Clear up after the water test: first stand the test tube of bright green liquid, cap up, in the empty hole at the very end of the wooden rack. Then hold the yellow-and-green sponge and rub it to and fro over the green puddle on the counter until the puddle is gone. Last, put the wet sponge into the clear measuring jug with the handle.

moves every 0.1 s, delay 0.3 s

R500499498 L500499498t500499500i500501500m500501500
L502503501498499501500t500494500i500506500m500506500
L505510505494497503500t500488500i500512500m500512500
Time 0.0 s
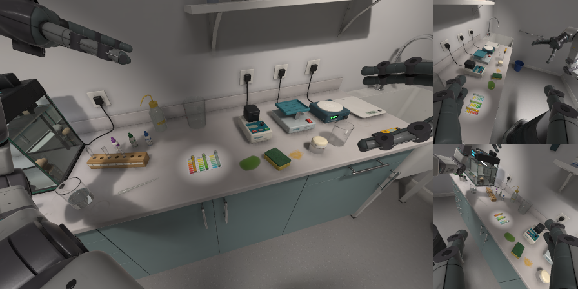C540 R559534318428545552539464585126t500425646i512574647m488574647e632574225 L455513337584546528539485409126t500575645i512426647m488426647e372572305

L508520510489495505500t500488500i500512500m500512500
L509527514486493507500t500490500i500511500m500511500
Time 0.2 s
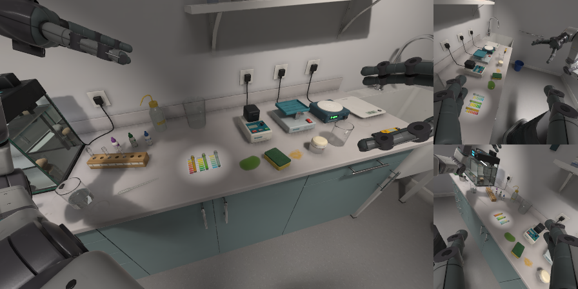C540 R559534318428545552539464585126t500425646i512574647m488574647e632574225 L455513337584547528539485409126t500575646i512427647m488427647e372572305

L510531516485492508500t500493500i500511500m500511500
L511532516485491508500t500495500i500511500m500511500
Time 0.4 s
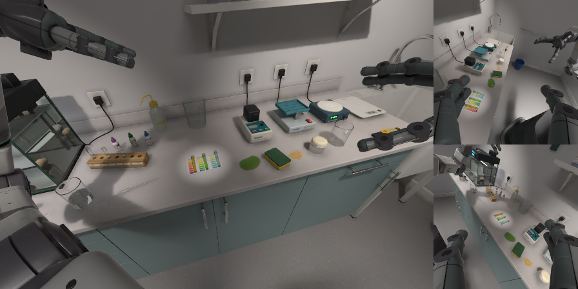C540 R559534318428545552539464585126t500425646i512574647m488574647e632574225 L456516338582550528542481411115t500567646i512435647m488435647e372571305

R501498498 L511533516485490509500t500495500i500511500m500511500
L511534516485489509500t500494500i500511500m500511500
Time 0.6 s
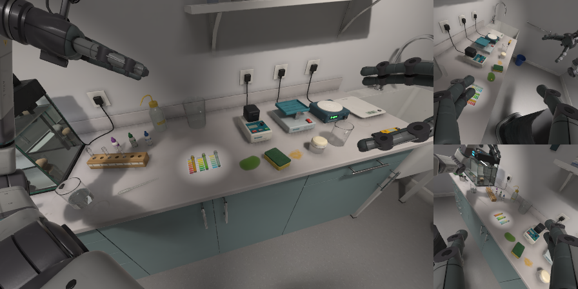C540 R559534318428545552539464585126t500425646i512574647m488574647e632574225 L458523342578557526547474416103t500561646i512441647m488441647e371571305

L511534516486489509500t500493500i500511500m500511500
L511536517487489509500t500492500i500511500m500511500
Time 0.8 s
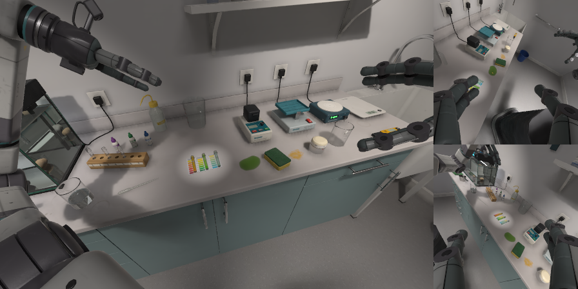C540 R559534318428545552539464585126t500425646i512574647m488574647e632574225 L459528344574562525552469420095t500558646i512446647m488446647e371570305

L511536517487488509500t500491500i500512500m500512500
L511537517487487509500t500491500i500512500m500512500
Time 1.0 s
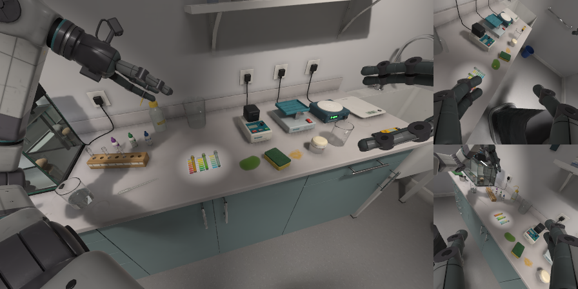C540 R559534318428545552539464585126t500425646i512574647m488574647e632574225 L461537349567571522562464431084t500555646i512454647m488454647e371568305

L511537516488487509500t500491500i500512500m500512500
L511538517489487509500t500491500i500512500m500512500
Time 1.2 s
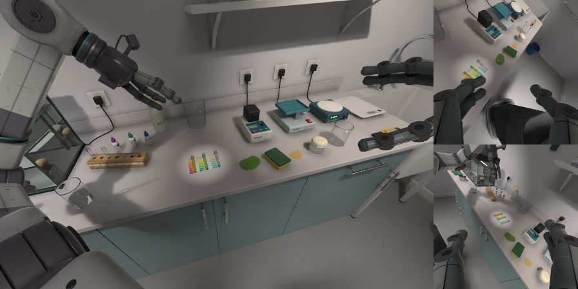C540 R559534318428545552539464585126t500425646i512574647m488574647e632574225 L463545353560577520569462439073t500550646i512460647m488460647e370566306

L511538517490487510500t500490500i500512500m500512500
L511538516490487510500t500488500i500506500m500506500
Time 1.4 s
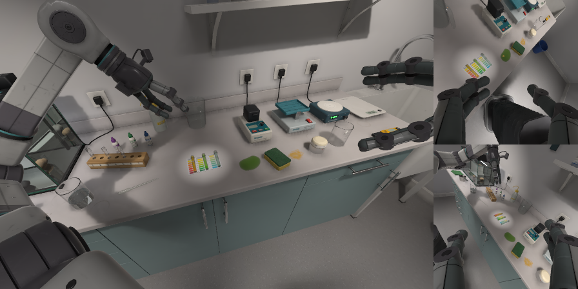C540 R559534318428545552539464585126t500425646i512574647m488574647e632574225 L465553357554583518577461450061t500545646i512467647m488467647e370562307

L511539516491486510500t500488500i500505500m500505500
L511541517491485510500t500487500
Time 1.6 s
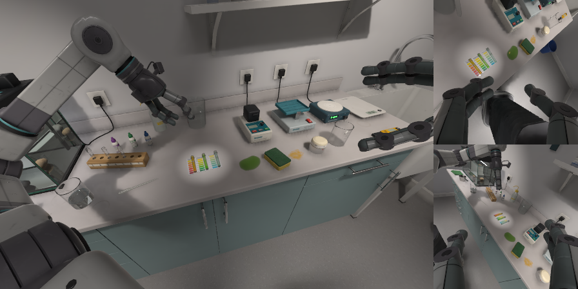C540 R559534318428545552539464585126t500425646i512574647m488574647e632574225 L468562360546587516584463460049t500539646i512473647m488473647e371559308

L511542517492485510500t500495499i500505499m500505499
L511541516492486510500t500486495i500513496m500513496e522469521
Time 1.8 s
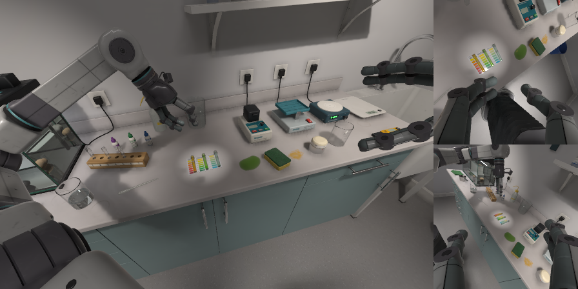C540 R559534318428545552539464585126t500425646i512574647m488574647e632574225 L469570364539591513590466471037t500533646i512478647m488478647e372553310

L511542516493486510500t500496500i500501500m500501500e528472524
L512544517494485511500t500491498i500504499m500504499
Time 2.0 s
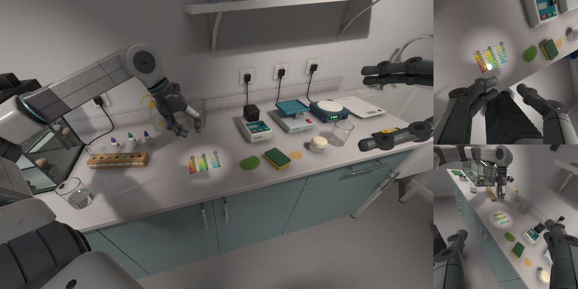C540 R559534318428545552539464585126t500425646i512574647m488574647e632574225 L471579368530595510594472483029t500525646i512480647m488480647e375547313

L511543517495485511500t500502502i500494502m500494502
L511544516495485511500
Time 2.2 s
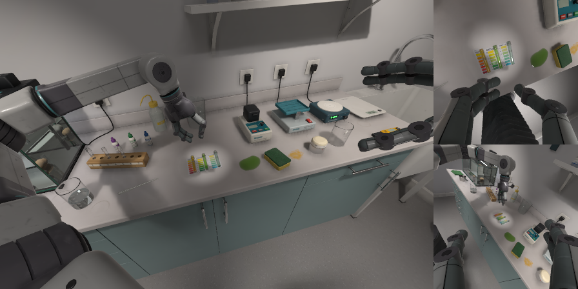C540 R559534318428545552539464585126t500425646i512574647m488574647e632574225 L473588371522597507597478494017t500520644i512486645m488486645e378540317

R500499498 L510539514496487509500
L508531511498489507500
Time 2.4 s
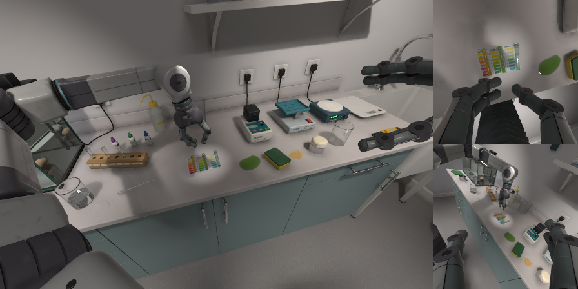C540 R559534317428546552539464585126t500425646i512574647m488574647e632574224 L475597375514599505599486506015t500517644i512485646m488485646e385534322

L504518506499493505500
hold
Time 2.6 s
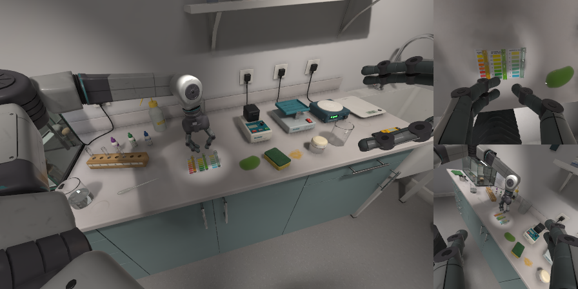C540 R559534317428546552539464585126t500425646i512574647m488574647e632574224 L477607379506600502598494516020t500519645i512482647m488482647e393529328

L500499499
hold
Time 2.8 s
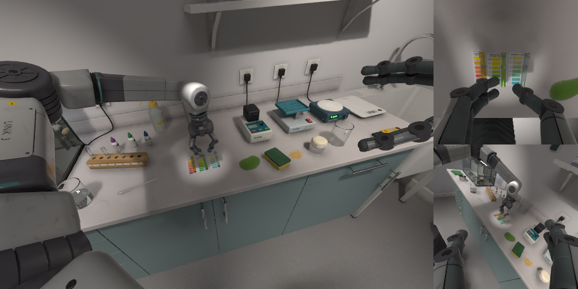C540 R559534317428545552539464585126t500425646i512574647m488574647e631574224 L478613381501600500597499523022t500520645i512481647m488481647e400527332

hold
hold
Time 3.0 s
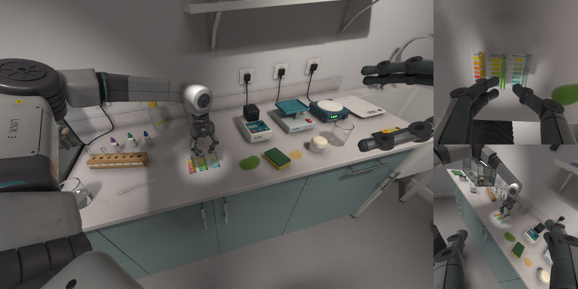C540 R559534317428545552539464585126t500425646i512574647m488574647e631574224 L479614381499600500597501525022t500520645i512481647m488481647e402527333

hold
L500497498
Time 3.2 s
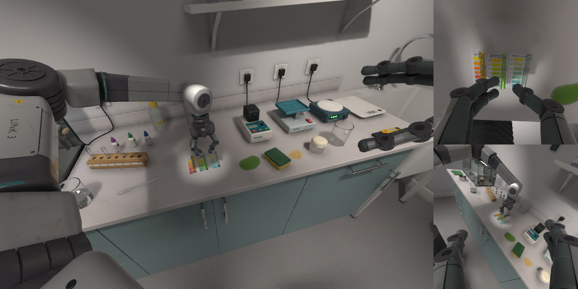C540 R559534317428545552539464585126t500425646i512574647m488574647e632574224 L479614381500600500597500524022t500520645i512481647m488481647e403527333

hold
hold
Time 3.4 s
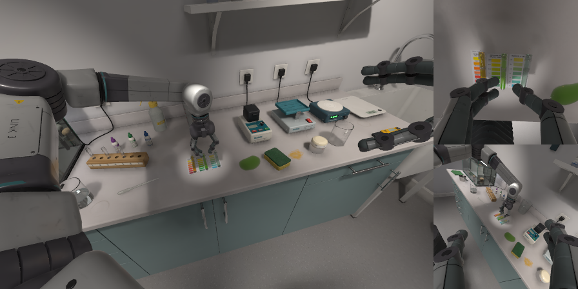C540 R559534317428545552539464585126t500425646i512574647m488574647e632574224 L479614381500600500597500524022t500520645i512481647m488481647e403527333

hold
L496509505e503507504
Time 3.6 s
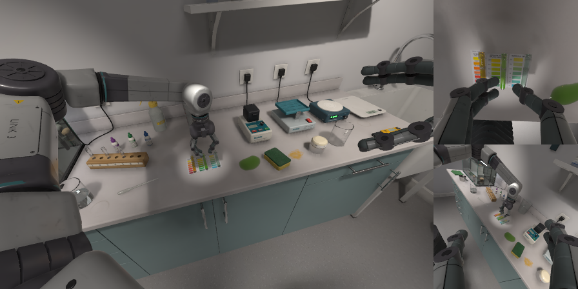C540 R559534317428545552539464585126t500425646i512574647m488574647e632574224 L479614381500600500597500524022t500520645i512481647m488481647e402527333

L493520511e504511506
L492529511
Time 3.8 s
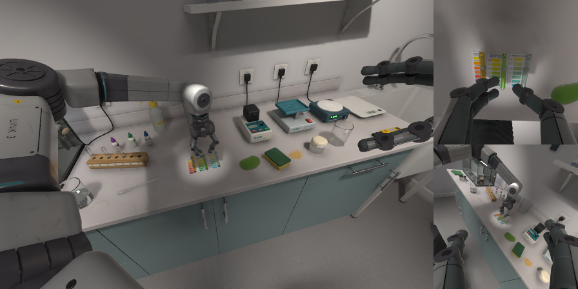C540 R559534317428545552539464585126t500425646i512574647m488574647e632574224 L479614381500600500597500524022t500520645i512481647m488481647e402527333

L494529508
L496525504
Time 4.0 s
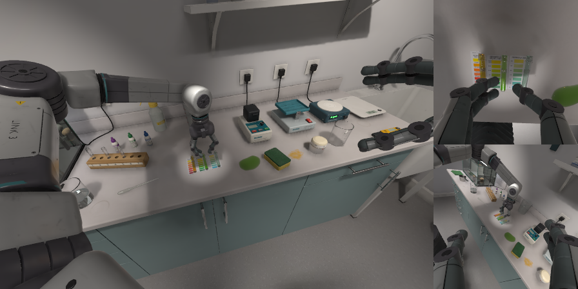C540 R559534317428545552539464585126t500425646i512574647m488574647e632574224 L478615382500600500597500524022t500520645i512481647m488481647e402528334

L499516501
L500507499
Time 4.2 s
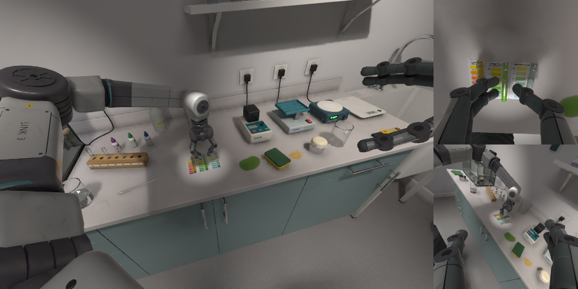C540 R559534317428545552539464585126t500425646i512574647m488574647e632574224 L476623385500600500597500524022t500520645i512481647m488481647e403530335

hold
L500501498t500501500i500499500m500499500
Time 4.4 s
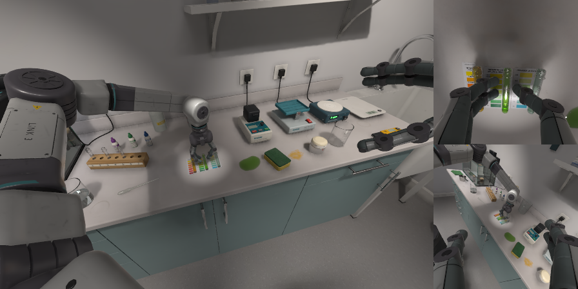C540 R559534317428545552539464585126t500425646i512574647m488574647e632574224 L476628386500600500597500524022t500520645i512481647m488481647e404532336

hold
Lt500500501i500501500m500501500
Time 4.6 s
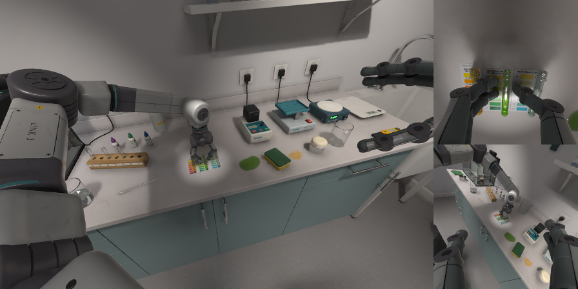C540 R559534317428545552539464585126t500425646i512574647m488574647e632574224 L476629386500600500597500524021t500520645i512481647m488481647e405533336

L500500498t500497499i500503499m500503499
L500499498t500493498i500506499m500506499
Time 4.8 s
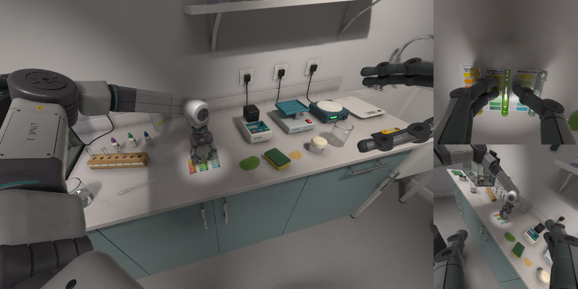C540 R559534317428545552539464585126t500425646i512574647m488574647e632574224 L476629387500600500597500524021t500520645i512481646m488481646e405533337

L499499498t500490496i500508497m500508497
Lt500490496i500508497m500508497
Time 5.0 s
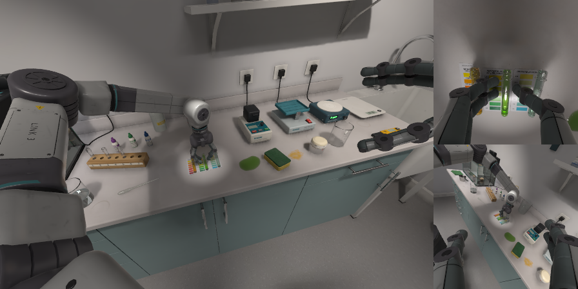C540 R559534318428545552539464585126t500425646i512574647m488574647e632574224 L476629386500600500597500524021t500519645i512481646m488481646e405533337

Lt500492497i500507498m500507498
L500497498
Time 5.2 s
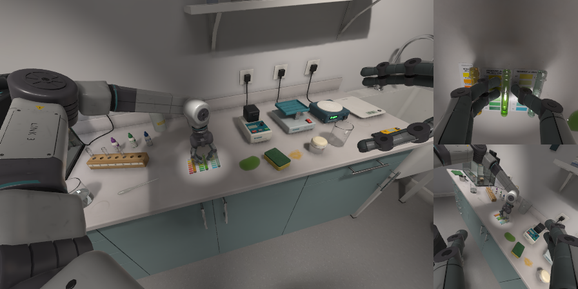C540 R559534318428545552539464585126t500425646i512574647m488574647e632574224 L476629386500600500597500524014t500516644i512484646m488484646e405533336

L500492499
L500486499t500493498i500507498m500507498
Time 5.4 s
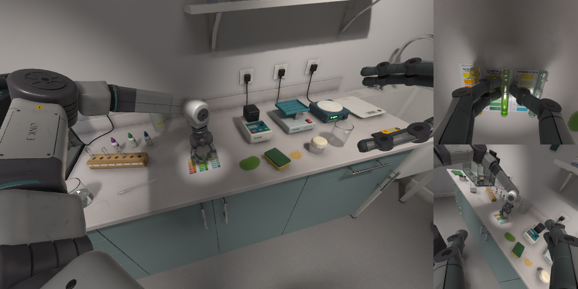C540 R559534317428545552539464585126t500425646i512574647m488574647e632574224 L476629386500600500597500524009t500513643i512486645m488487645e405533336

L499476499501500500500t500492498
L496468498502500500500t500492497
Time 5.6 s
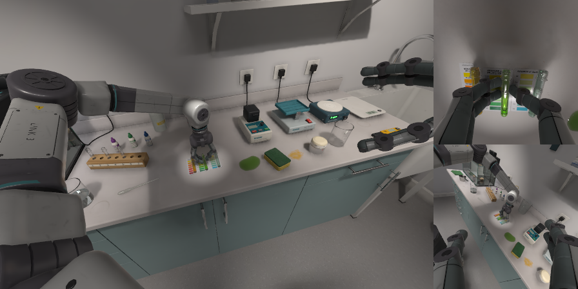C540 R559534317428545552539464585126t500425646i512574647m488574647e632574224 L476629386500600500597500524009t500513643i512487645m488487645e405532336

L486460499507501500500e479494486
L475460499511502501500e468500480
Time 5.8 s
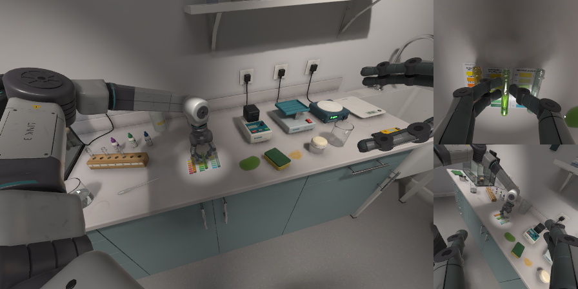C540 R559534317428545552539464585126t500425646i512574647m488574647e632574224 L476626386500600500597500524009t500513643i512487645m488487645e404532336

L466467500515502502500
L462478500517503503500
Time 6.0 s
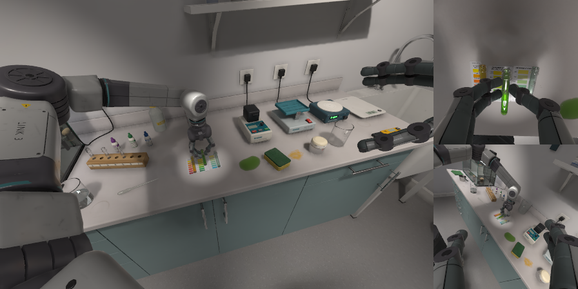C540 R559534317428545552539464585126t500425646i512574647m488574647e631574224 L475619386500600502597500524008t500513644i512487645m488487645e402530334

L461487500518503503500
L460489500518503503500
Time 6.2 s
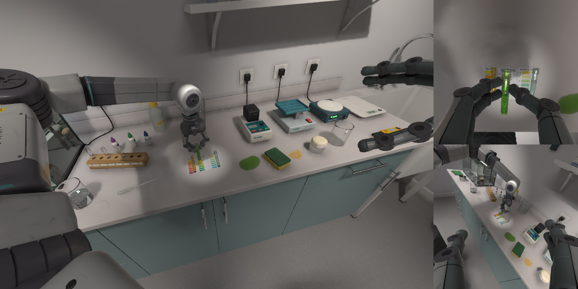C540 R559534317428545552539464585126t500425646i512574647m488574647e631574224 L468611386499599512597498523008t500513644i512487645m488487645e395530329

L461489500518503503500
L463489500518504503500
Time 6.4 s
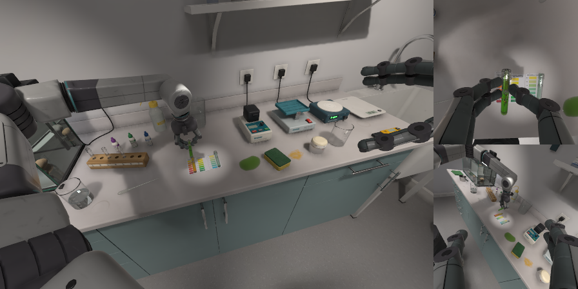C540 R559534317428545552539464585126t500425646i512574647m488574647e632574224 L463608387498598521598497521008t500513644i512487645m488487645e387533324

L464490500518504503500e482581459
L461489500519503503500
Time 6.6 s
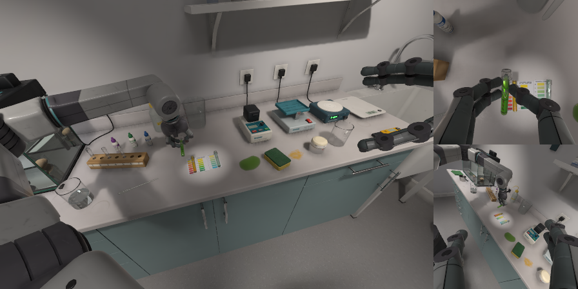C540 R559534318428545552539464585126t500425646i512574647m488574647e632574224 L453605388497593536598496518008t500513644i512487645m488487645e378542317

L459489500519502503500
L460489500519503503500
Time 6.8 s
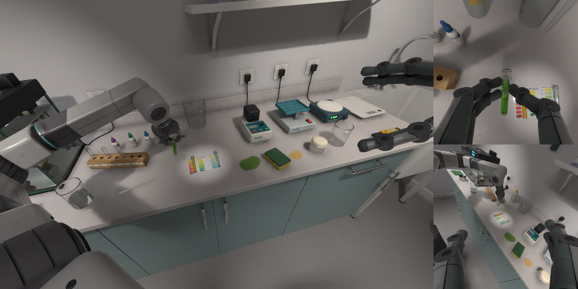C540 R559534318428545552539464585126t500425646i512574647m488574647e632574224 L446603388497588548599496514008t500513644i512487645m488487645e372559309

L459490500519503503500
L459492500518503503500
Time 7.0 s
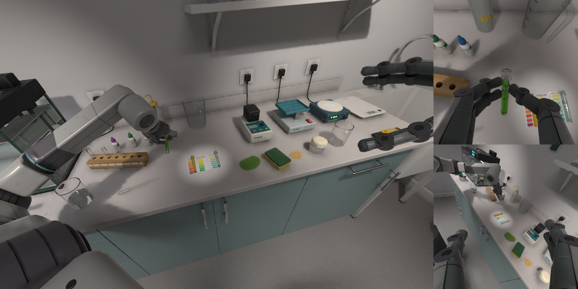C540 R559534318428545552539464585126t500425646i512574647m488574647e632574224 L437601389497581559599496512008t500513644i512487645m488487645e369576299

L456498501518503503500
L454505502518503502500
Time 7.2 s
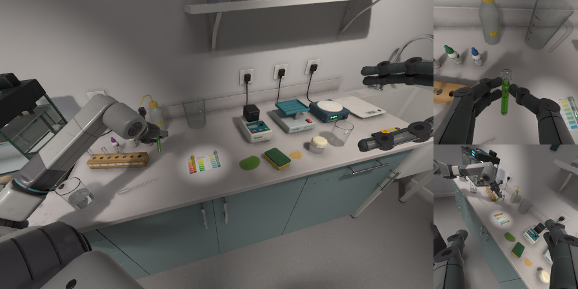C540 R559534318428545552539464585126t500425646i512574647m488574647e632574225 L429599389497572569600496509008t500513644i512487645m488487645e369587288

L460509501514502502500
L471510500509501501500
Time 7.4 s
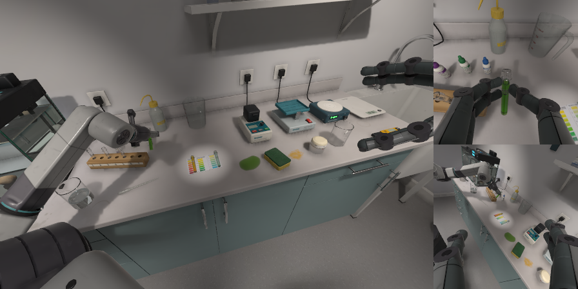C540 R559534318428545552539464585126t500425646i512574647m488574647e632574225 L421598390497563578600497506008t500513644i512487645m488487645e370594277

L485506500505500501500
L495502499
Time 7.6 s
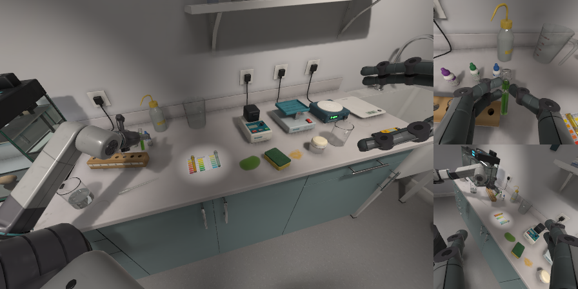C540 R559534318428545552539464585126t500425646i512574647m488574647e632574225 L411599390498553585600498504008t500513644i512487645m488487645e372599264

hold
hold
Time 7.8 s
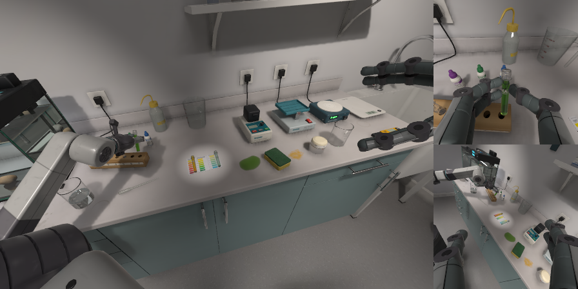C540 R559534318428545552539464585126t500425646i512574647m488574647e632574225 L407601391498550587600499503008t500513644i512487645m488487645e373601258

hold
hold
